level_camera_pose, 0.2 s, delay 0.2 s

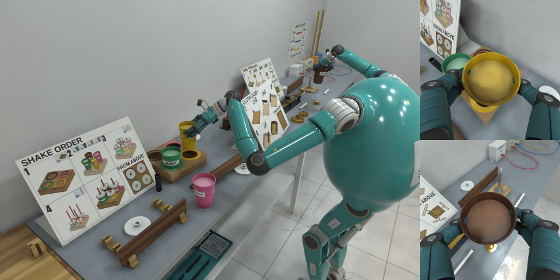R 750 488 1902, -4 66 75, 100 -1 7, 71, tips 0 -47 146, 12 42 147, -12 41 147. L -92 548 1109, -79 61 3, 3 -1 100, 71, tips 0 47 145, 12 -42 147, -12 -42 146. Base. Camera 722, 0 48 88, 100 0 0
R687622726496566575600499507071t500500500i500500500m500500500 L477637527421561503503499600071t500500500i500500500m500500500 B500500500

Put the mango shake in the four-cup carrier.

R687622725496566575600499507057t500521498i500482498m500483498 L477647525421561500500499600057t500479497i500517498m500517498
